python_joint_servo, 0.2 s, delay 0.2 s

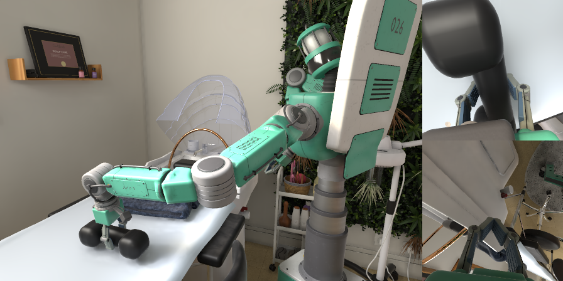R joints 120 -8 25 135 -5 50 124, 366 -45 169, 44 50 -74, -89 35 -30, 0. L joints 141 111 41 74 -94 -86 0, 271 779 156, 9 -16 -98, 49 -85 18, 49. Torso joints 236. Base. Camera -500 1002 637, 77 -60 -22, -61 -79 0
right.servo_j([2.098, -0.147, 0.445, 2.356, -0.086, 0.874, 2.156])
right.gripper.move(0.000)
left.servo_j([2.464, 1.941, 0.720, 1.288, -1.648, -1.501, -0.005])
left.gripper.move(0.049)
torso.move(0.236)
base.move(0.000, 0.000, 0.000)

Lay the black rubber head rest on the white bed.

right.servo_j([2.007, -0.154, 0.452, 2.337, -0.071, 0.991, 2.158])
left.servo_j([2.478, 1.932, 0.654, 1.258, -1.632, -1.448, -0.021])
left.gripper.move(0.041)
